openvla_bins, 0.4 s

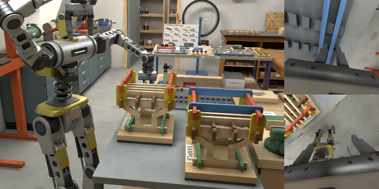R -243 -239 1220, -1 95 32, -50 28 -82, 110. L 34 -26 1943, 0 95 33, -99 -5 14, 25. Base. Camera 661, 1 -95 -32

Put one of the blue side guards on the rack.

128 128 128 128 128 128 255 126 150 130 128 127 129 59 128 128 128
